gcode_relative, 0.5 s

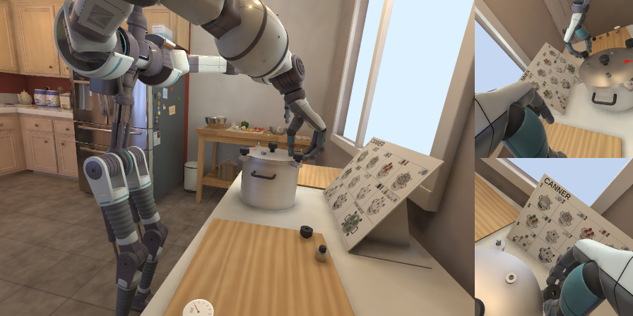R 708 -146 1070, -19 -1 -98, 98 10 -19, 23, tips 21 36 153, 34 79 154, 8 78 154. L 691 252 1149, -1 0 -100, -62 78 0, 37, tips 21 -19 154, 21 -97 155, 9 -55 93. Base. Camera 646 -895 1213, -18 96 -24, 98 20 8

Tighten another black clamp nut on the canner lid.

T1 G91 G1 X0.7 Y-0.5 Z-0.3 A-0.3 B-0.7 C-56.2 S8.0
T2 G91 G1 X0.0 Y0.0 Z0.0 A0.0 B0.0 C0.0 S36.3
